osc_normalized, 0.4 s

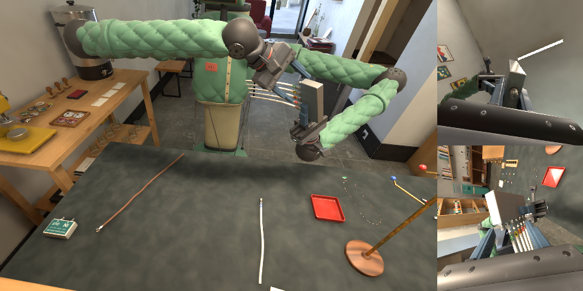R 664 283 1161, -15 81 -57, 43 -46 -77, 64. L 683 323 1120, 18 -32 93, -59 72 36, 22. Camera 1231 133 1407, -75 -8 -65, -14 99 3

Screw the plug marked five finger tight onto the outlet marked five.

[-0.016, 0.006, -0.001, -0.293, -0.264, -0.046, 0.61, -0.001, 0.001, 0.000, 0.000, 0.000, 0.000, 1.00]
